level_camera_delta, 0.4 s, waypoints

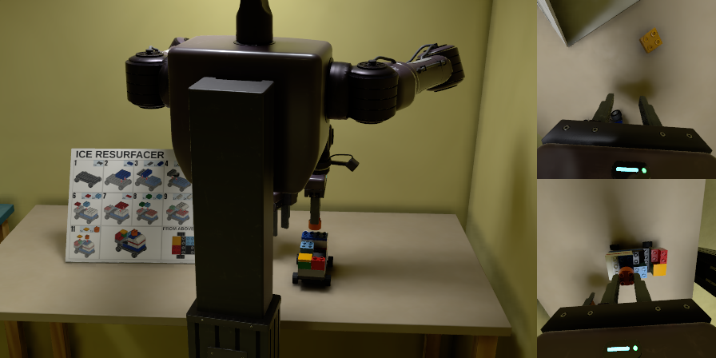R 117 698 1538, 0 100 0, -14 0 -99, 25. L 30 775 1635, 0 100 0, 55 0 83, 45. Base. Camera 852, 0 36 93, 100 0 0

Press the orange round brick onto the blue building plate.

R499506500500500500475 L500500500 B500500500
